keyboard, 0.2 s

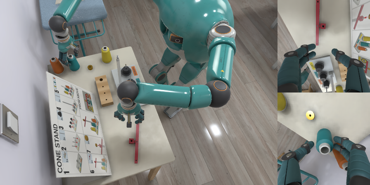R -342 881 705, 0 100 0, -51 0 -86, 51, tips 0 -35 145, 12 34 147, -12 33 146. L -23 831 342, 1 100 0, -100 1 2, 42, tips 0 30 145, 12 -29 147, -12 -29 147. Base. Camera 964, 2 87 49, 100 -2 0

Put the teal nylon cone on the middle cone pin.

R> x12 thumb 0 4 0 index 0 -4 0 middle 0 -3 0 L> x1
